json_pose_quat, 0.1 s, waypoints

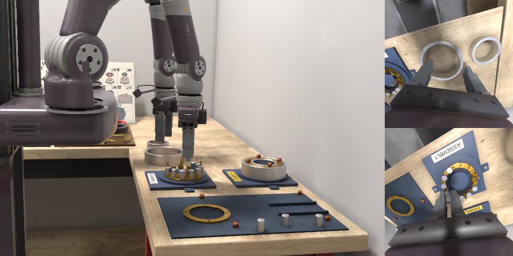R 337 -28 92, 0 -1 -100, 25 97 -1, 15. L 309 237 80, 0 0 -100, 41 91 0, 73. Base. Camera 108 -1194 390, 20 96 -19, 98 -19 4
{"right": {"position": [0.337, -0.028, 0.092], "rotation": [0.003, 0.126, 0.992, -0.005], "gripper": 0.015}, "left": {"position": [0.309, 0.237, 0.080], "rotation": [0.001, -0.209, -0.978, 0.001], "gripper": 0.073}, "base": [0.000, 0.000, 0.000]}

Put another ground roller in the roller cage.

{"right": {"position": [0.345, 0.037, 0.092], "rotation": [0.004, 0.130, 0.992, -0.002], "gripper": 0.010}, "left": {"position": [0.309, 0.236, 0.080], "rotation": [0.001, -0.207, -0.978, 0.002]}}
